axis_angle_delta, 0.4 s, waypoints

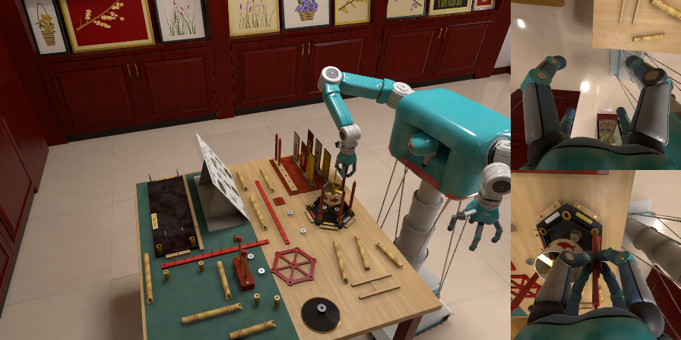R 343 -191 173, -3 0 -100, -63 78 2, 12, tips 0 -11 123, 13 0 123, 0 14 124, -13 0 123. L 315 403 343, -1 -1 -100, 67 -74 0, 106, tips 0 60 123, 59 0 123, 0 -60 124, -60 0 123. Base. Camera 1228 865 1178, -31 -74 -59, -92 40 -2

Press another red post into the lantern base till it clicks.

right position: 0.1 -0.1 2.2; rotation: 0.02 -0.99 -0.15 0.8; gripper: 2.5; thumb: 0.0 -0.7 0.1; index: 0.6 0.0 0.0; middle: 0.0 0.6 -0.1; ring: -0.6 0.0 0.0
left position: 0.0 0.0 0.0; gripper: 10.6; thumb: 0.0 0.0 0.0; index: 0.0 0.0 0.0; ring: 0.0 0.0 0.0
base: 0.0 0.0 0.0
